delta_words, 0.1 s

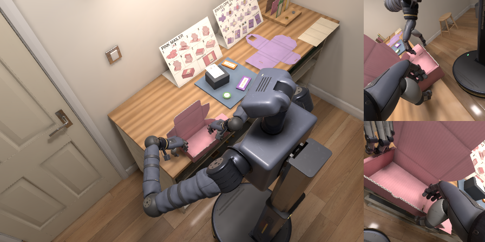R 53 1306 798, -5 100 -5, -67 0 74, 56, tips 15 11 124, 21 82 125, 4 82 125, -13 83 122, -27 85 109. L -140 1286 692, 13 99 -3, -84 9 -54, 33, tips 15 -23 124, 21 -71 125, 4 -73 126, -12 -71 121, -27 -73 109. Base. Camera 2184, -9 82 57, 99 11 0

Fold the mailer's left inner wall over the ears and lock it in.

R left 1 down 1 tipaway 0 open 1t500500500i500500500m500500500r500500500 L right 2 tipnear 1 ccw 3 tipleft 1 open 2t500501500i500500500m500498501l500500500 B500500500
